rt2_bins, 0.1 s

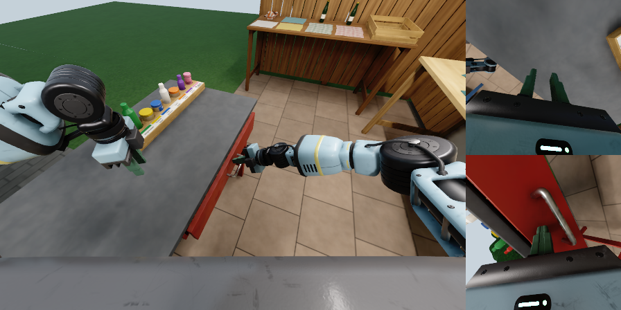R 593 -14 741, 30 77 -57, -53 -36 -77, 0. L 426 250 950, 1 0 -100, 98 20 1, 28. Base. Head 0 52. Camera 190 -1 1297, 62 0 -79, 0 -100 0

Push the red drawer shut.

0 128 128 128 128 128 128 255 128 128 128 128 128 128 189 128 128 128 128 128
